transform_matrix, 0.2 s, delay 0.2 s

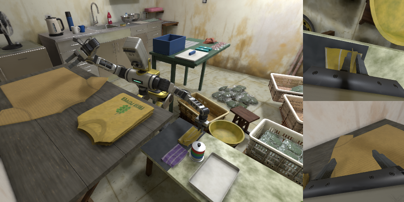R 515 -226 640, 81 -35 -46, -39 -92 1, 110. L -15 560 22, 0 0 -100, 22 98 0, 16. Base. Camera 1018 773 1003, -68 -47 -56, -56 83 -2
right matrix: 0.430 -0.392 0.814 0.515 -0.172 -0.920 -0.352 -0.226 0.886 0.011 -0.463 0.640; gripper: 0.110
left matrix: -0.975 0.221 0.002 -0.015 0.221 0.975 0.000 0.560 -0.002 0.000 -1.000 0.022; gripper: 0.016
base: 0.000 0.000 0.000

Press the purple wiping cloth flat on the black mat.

right matrix: 0.429 -0.392 0.814 0.514 -0.172 -0.920 -0.352 -0.226 0.886 0.011 -0.463 0.641
left matrix: -0.975 0.221 0.001 -0.012 0.221 0.975 0.001 0.571 -0.001 0.001 -1.000 0.022; gripper: 0.033
